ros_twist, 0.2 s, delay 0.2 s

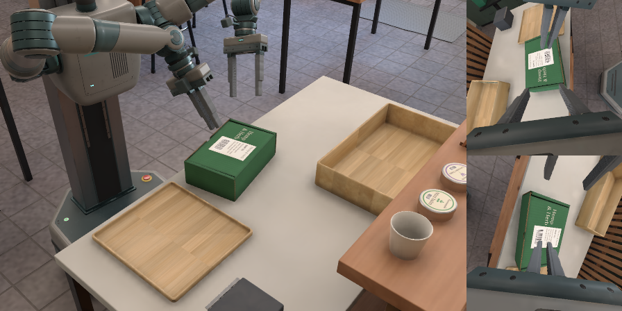R 603 63 147, 49 18 -85, 80 30 53, 12. L 565 216 171, 43 -38 -82, -89 -34 -31, 77. Base. Camera 1516 -673 927, -60 53 -61, 66 75 -1

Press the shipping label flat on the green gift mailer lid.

right_twist: {linear: {x: 0.167, y: 0.065, z: -0.056}, angular: {x: 0.00, y: 0.00, z: -0.10}}
right_gripper: {position: 0.000}
left_twist: {linear: {x: 0.000, y: 0.000, z: 0.000}, angular: {x: 0.00, y: 0.00, z: 0.00}}
left_gripper: {position: 0.077}
cmd_vel: {linear: {x: 0.000, y: 0.000}, angular: {z: 0.00}}
